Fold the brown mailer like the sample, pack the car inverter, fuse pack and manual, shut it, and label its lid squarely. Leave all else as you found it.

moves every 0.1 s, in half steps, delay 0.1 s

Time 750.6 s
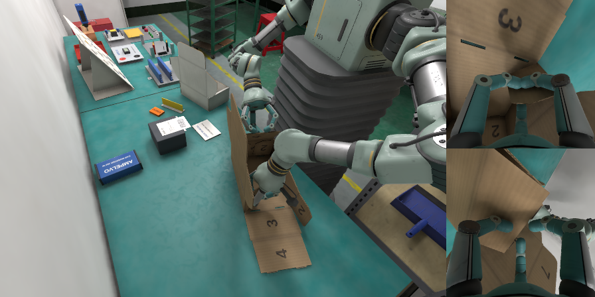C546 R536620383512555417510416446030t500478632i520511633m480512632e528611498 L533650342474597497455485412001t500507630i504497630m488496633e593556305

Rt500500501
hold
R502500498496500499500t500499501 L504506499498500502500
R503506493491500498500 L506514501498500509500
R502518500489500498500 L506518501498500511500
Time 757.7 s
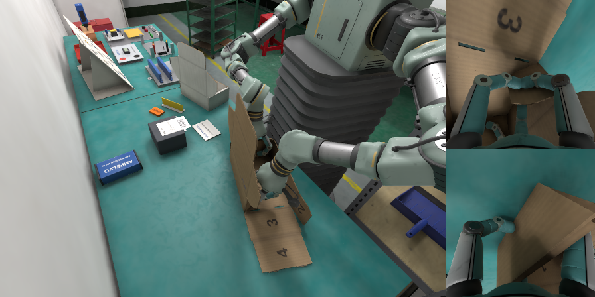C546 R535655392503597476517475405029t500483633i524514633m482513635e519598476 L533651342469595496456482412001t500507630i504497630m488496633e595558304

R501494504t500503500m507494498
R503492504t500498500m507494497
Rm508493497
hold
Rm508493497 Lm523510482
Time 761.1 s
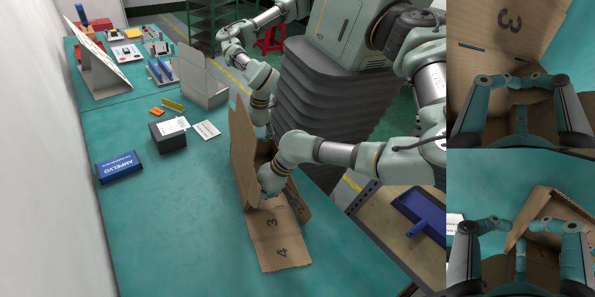C546 R534638396500600500517500401030t500477632i520512633m480512632e513579463 L533651342469595496456482412001t500507630i504497630m488496633e595558304

R500524502
R500530500
R501534504i500501501
R501538504
R499538506i500503504m500503504
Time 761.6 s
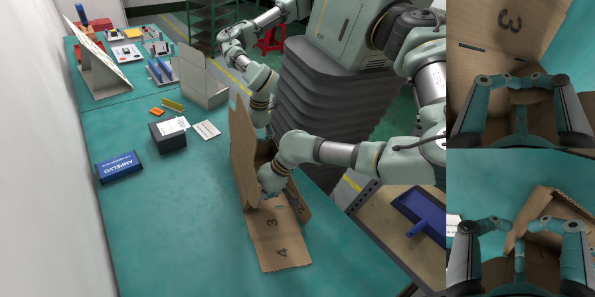C546 R535640395500600498517498401029t500477632i520509628m480509629e514581463 L533651342469595496456482412001t500507630i504497630m488496633e595558304

Ri500504505m500504505
R500530508i500505507m500505507
R500518508i500506508
R500504508i500507508m500506508
R499488506i500507508m500506508
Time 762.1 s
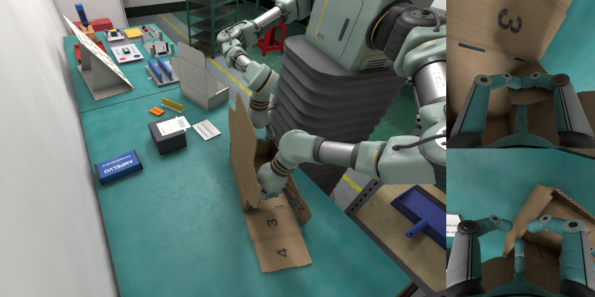C546 R535639395500600499517499401029t500477632i520510630m480510630e514580463 L533651342469595496456482412001t500507630i504497630m488496633e595558305

R501482504i501507507m499506507
R502484502
L504510497
R502494502i500499500m499500500
Ri500496496m500497496
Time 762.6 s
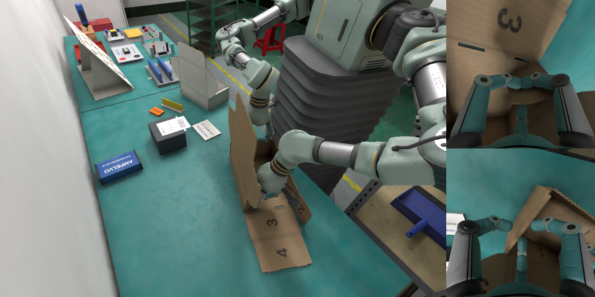C546 R535637396500600500517500401034t500477632i521516637m479515637e513578463 L533651342469595496456482412001t500507630i504497630m488496633e595558304

Ri499496496m501496496
Ri500497497
hold
R498500502
R494506503500498500500m500500499
R491512504500496500500
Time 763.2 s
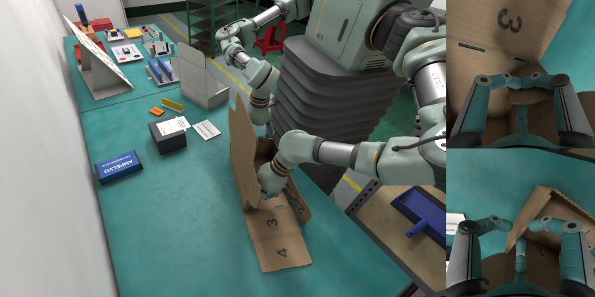C546 R534637396500600500517500401030t500477632i520511633m480512633e513578463 L533651342469595496456482412001t500507630i504497630m488496633e595558304

R493522503
R496526503
R500530502
R501536504
R499542504m500501503
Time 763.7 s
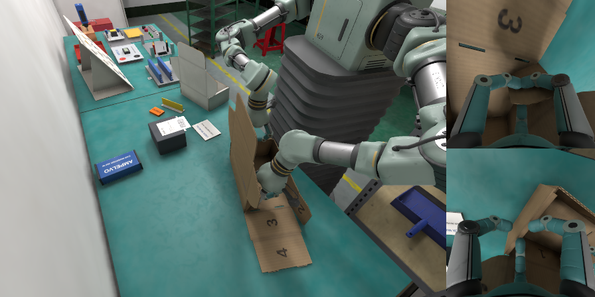C546 R533639396500600499519499402029t500477632i520510630m480510630e513580463 L533651342469595496456482412001t500507630i504497630m488496633e595558304

R499542506i500503504m500502504
Ri499504506m500504506
Ri499505507m499505507
Ri499505508m499506508
Ri499506509m499506509
Ri499507510m499507510
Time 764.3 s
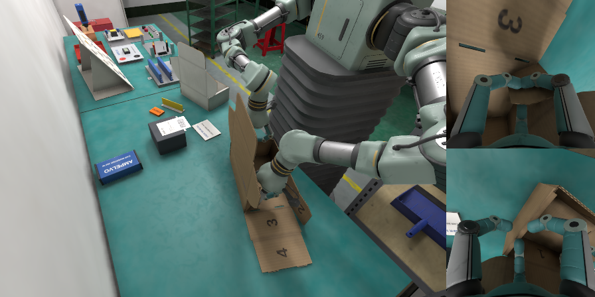C546 R533640395500600498519498402029t500477632i521508628m480508628e514581464 L533651342469595496456482412001t500507630i504497630m488496633e595558305

Ri499508510m499508510
R500546508i500508510m498509510
R500550508i500509510m498510510
R500552508i500510510m498510510
Ri500511511m498511511
Ri500512511m497512511
R498500498500500500500i500513511m497513511 L498500498500500500500
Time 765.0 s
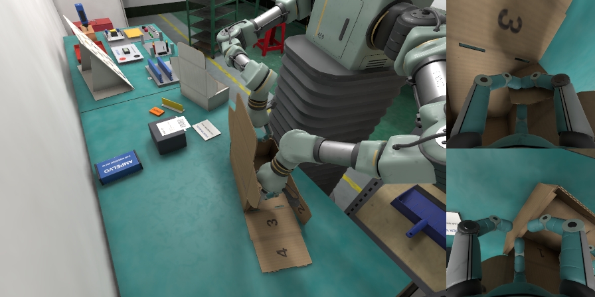C546 R533639395500600497519497402028t500477632i520509630m481509630e513581464 L533651342469595496456482412001t500507630i504497630m488496633e595558305

Rm496514511
Ri501513509
Rm494511506
Rm492510505
Ri504510504m492509504
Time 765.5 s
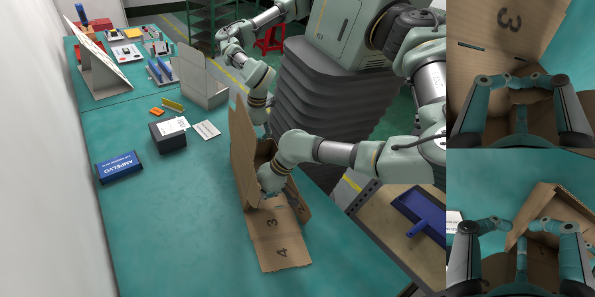C546 R533638395501600496519496402029t500477632i518513636m483514636e513580464 L533651342469595496456482412001t500507630i504497630m488496633e595558304

Ri505509503m492509503
Rm492508503
Ri506509503m500495496
Ri507509504m503491494
Rt500498500i508508503m502493495
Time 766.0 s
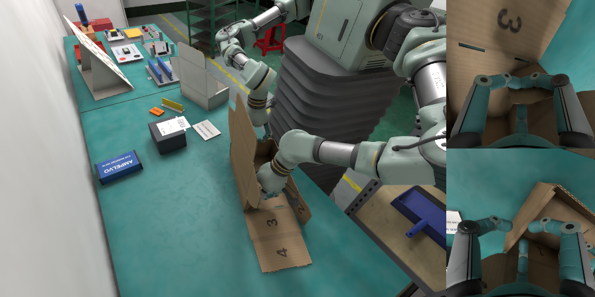C546 R533638395501600497519497402034t500477632i518513633m477518637e513580464 L533651342469595496456482412001t500506630i504497630m488496633e595558304

R502500500i508508504
R502490500i508508504m500498498
R503496493502502508500i508507504m500498499
R501512484503502518500i502499500m500499500
R501536484505502526500i497494497
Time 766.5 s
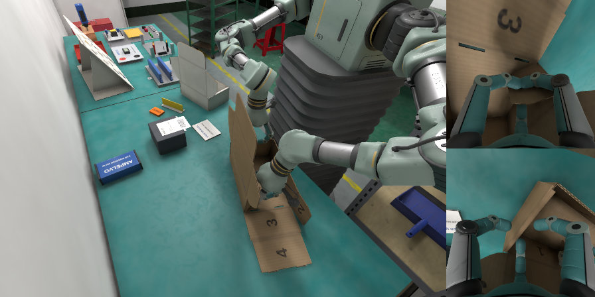C546 R533638394499600497519498402039t500475632i526520636m478512632e514579462 L533651342469595496456482412000t500506630i504497630m488496633e595558304

R500556488504500530500i496494497
R497568496502500530500i497496498
R496574501501500528500
R496558503500500522500
R498534502
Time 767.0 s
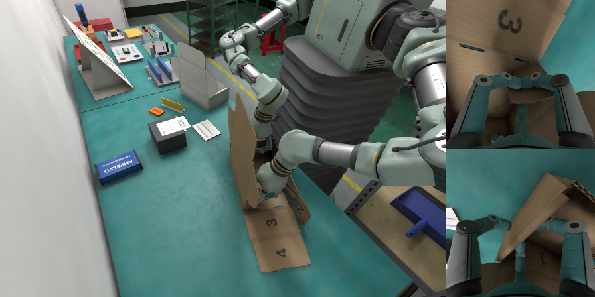C546 R532650392479598500518504402035t500475632i522513633m478512633e518584456 L533651342469595496456482412000t500506630i504497630m488496633e595558304

hold
hold
hold
R501508506i498499499m502499500
R502514508t500504500i495497499m505498500 Lt500490493i486509488m521509484
R500516508498500500500 Li488508489m520509485
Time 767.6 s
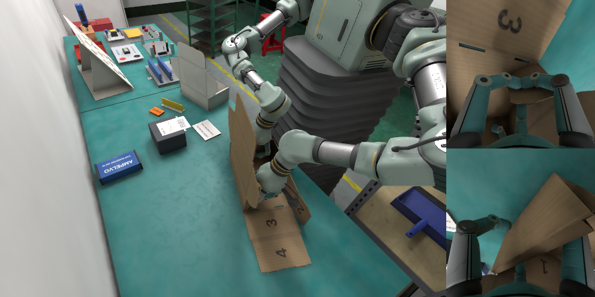C546 R531654392475597500518504402033t500475632i521512633m479512633e519585457 L533651342469595496456482412000t500506630i504497630m488496633e595558304

Rt500504500i496497500m505498500 Lt500491494i488507490m519508486
R501502504t500503500i496498500m505497500 Li489507491m518508487
Rt500503500i496497500 Lt500492495
Rt500504500i496497500m505497500 Li490507491
R501500504t500504500i496497500m500500499 Lm517507488
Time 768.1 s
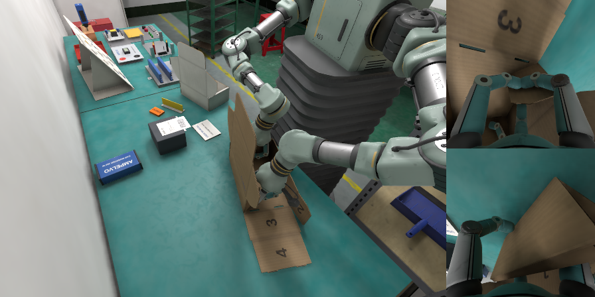C546 R531656393475597499518504402020t500481632i515509633m485509633e519586457 L533651342469595496456482412001t500507631i504497631m488496634e595557304

Rt500504500i496497500m499500499 Li490506492
Rt500504500i495497499
R500504502t500504500i496496500
R500510502t500499500i495496499
R500518502i495495499
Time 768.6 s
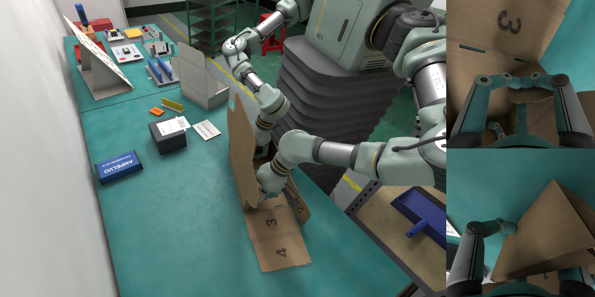C546 R531656393475597499518504402014t500486633i510508634m485509632e520587457 L533651342469595496456482412001t500507631i504497631m488496634e595557304

R500522502i495495499
R499522504i496495499
R499518504t500502499i499496498m502499499
Rt500506497i496494495m507496496
Rt500509495i492492492m511494493
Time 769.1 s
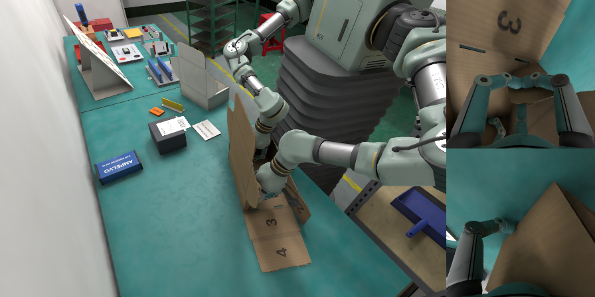C546 R532659392476597499518503402010t500484633i504506632m486508632e521589458 L533651342469595496456482412001t500507631i504497631m488496634e595557304

Rt500510494i491491492m510494493
Rt500510494i491491491 Lt500493495i491506492
Rm506494495
hold
R499512504
R499516504
R499522504
R497528505m508494494e507510497
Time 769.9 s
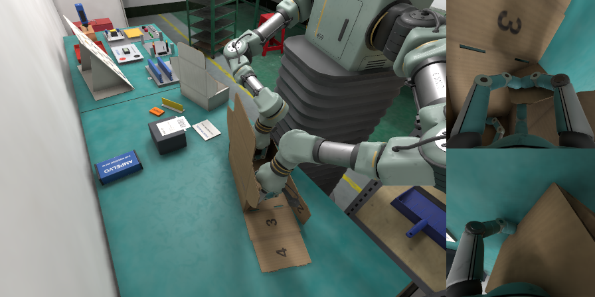C546 R532660392476597498518503402006t500486632i503506631m491507630e521589458 L533651342469595496456482412001t500507631i504497631m488496634e595558304

R497530505
R497530505 L500502500
hold
hold
R497532505502500508500
R497534507500500512500e508504488
